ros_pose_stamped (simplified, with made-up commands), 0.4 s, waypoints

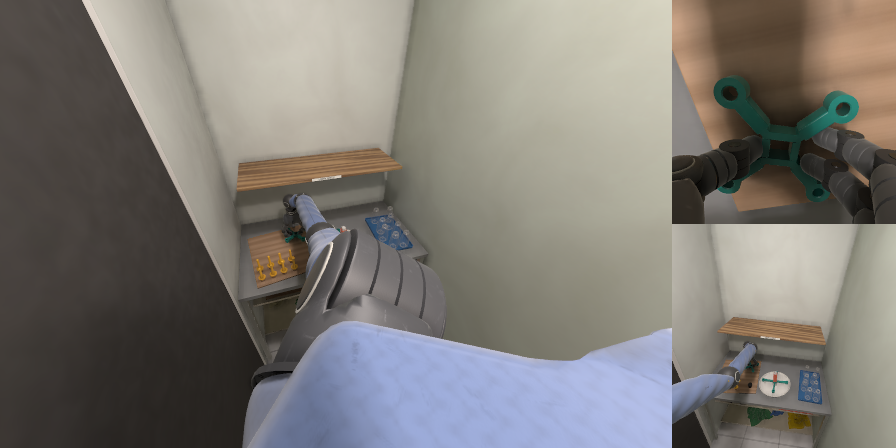R 569 -1085 832, 5 -12 -99, 92 39 0, 41, tips 0 -31 176, 15 37 178, -15 28 178. Base. Head -77 38. Camera 74 -96 1759, 18 -76 -62, -97 -23 0
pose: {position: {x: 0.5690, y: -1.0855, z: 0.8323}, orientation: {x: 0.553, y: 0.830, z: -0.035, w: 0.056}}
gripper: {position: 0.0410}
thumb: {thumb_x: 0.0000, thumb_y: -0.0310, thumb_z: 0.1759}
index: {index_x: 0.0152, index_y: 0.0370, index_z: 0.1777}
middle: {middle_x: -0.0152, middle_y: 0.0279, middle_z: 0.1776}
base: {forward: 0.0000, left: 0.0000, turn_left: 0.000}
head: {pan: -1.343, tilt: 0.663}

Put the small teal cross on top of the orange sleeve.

pose: {position: {x: 0.4967, y: -1.0991, z: 0.8767}, orientation: {x: 0.710, y: 0.693, z: -0.096, w: 0.085}}
gripper: {position: 0.0266}
thumb: {thumb_x: 0.0000, thumb_y: -0.0086, thumb_z: 0.1682}
index: {index_x: 0.0152, index_y: 0.0187, index_z: 0.1731}
middle: {middle_x: -0.0152, middle_y: 0.0083, middle_z: 0.1717}
base: {forward: 0.0001, left: 0.0000, turn_left: 0.000}
head: {pan: -1.342, tilt: 0.663}
